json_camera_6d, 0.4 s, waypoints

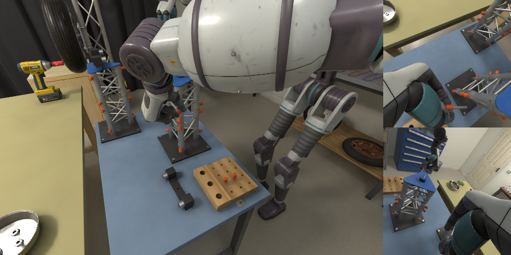R -107 -435 838, 1 80 59, -40 55 -74, 11, tips 22 36 153, 23 81 155, 8 54 92. L -43 -49 549, 55 14 82, 70 -62 -36, 1, tips 21 -43 153, 24 -72 155, 9 -56 78. Base. Camera 1283, -1 -80 -60
{"right": {"position": [-0.107, -0.435, 0.838], "rotation": [0.918, 0.230, -0.324, -0.397, 0.548, -0.736], "gripper": 0.011, "thumb": [0.022, 0.036, 0.153], "index": [0.023, 0.081, 0.155], "middle": [0.008, 0.054, 0.092]}, "left": {"position": [-0.043, -0.049, 0.549], "rotation": [-0.459, -0.772, 0.440, 0.700, -0.619, -0.356], "gripper": 0.001, "thumb": [0.021, -0.043, 0.153], "index": [0.024, -0.072, 0.155], "middle": [0.009, -0.056, 0.078]}, "base": [0.000, 0.000, 0.000]}

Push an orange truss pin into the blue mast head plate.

{"right": {"position": [-0.107, -0.435, 0.838], "rotation": [0.918, 0.229, -0.324, -0.397, 0.548, -0.736], "gripper": 0.012, "thumb": [0.022, 0.035, 0.153], "index": [0.023, 0.080, 0.155], "middle": [0.008, 0.054, 0.093]}, "left": {"position": [-0.054, -0.087, 0.558], "rotation": [-0.491, -0.815, 0.308, 0.703, -0.579, -0.413], "gripper": 0.000, "thumb": [0.022, -0.052, 0.151], "index": [0.025, -0.063, 0.153], "middle": [0.009, -0.056, 0.078]}, "base": [0.000, 0.000, 0.000]}
